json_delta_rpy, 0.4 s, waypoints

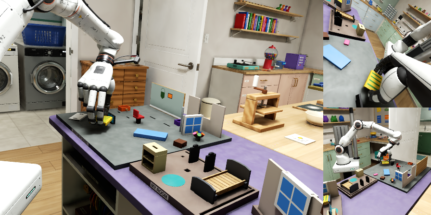R 274 471 63, -1 0 -100, -11 -99 0, 68, tips 21 20 176, 34 109 178, 9 109 178, -14 57 85, -30 57 77. Base. Camera 473 -488 378, 2 97 -26, 100 1 10

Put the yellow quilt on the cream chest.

{"arm": {"position": {"x": 0.3, "y": 0.0, "z": 2.3}, "rotation": {"roll": -0.2, "pitch": 0.0, "yaw": 0.0}, "grip": 0.39, "thumb": {"thumb_x": 0.2, "thumb_y": 9.6, "thumb_z": -0.9}, "index": {"index_x": -0.4, "index_y": -4.7, "index_z": -0.4}, "middle": {"middle_x": -0.1, "middle_y": -4.4, "middle_z": -1.0}, "ring": {"ring_x": -1.3, "ring_y": 3.0, "ring_z": -5.2}, "little": {"little_x": -0.5, "little_y": 1.4, "little_z": -4.1}}, "base": {"forward": 0.0, "left": 0.1, "turn_left": 0.0}}
